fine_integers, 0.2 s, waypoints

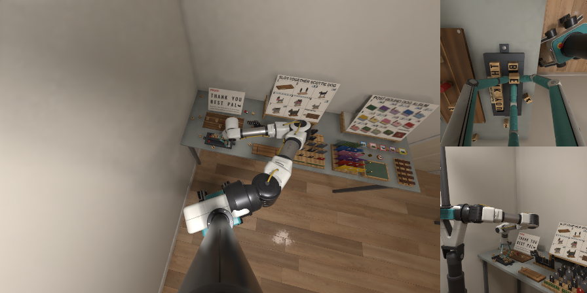R 452 -199 58, 6 11 -99, -50 86 6, 18, tips 0 -17 200, 17 10 199, -8 5 197. Base. Camera 30 -27 1145, 34 -11 -93, -31 -95 0
45228,-19937,5841,-7844,29522,1368,1826,0,-1721,19958,1677,1045,19928,-828,489,19681,0,0,0

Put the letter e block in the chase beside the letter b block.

45376,-20126,4295,-7706,29567,1343,409,0,-1132,19759,1089,199,19644,-797,479,19670,-69,4,1
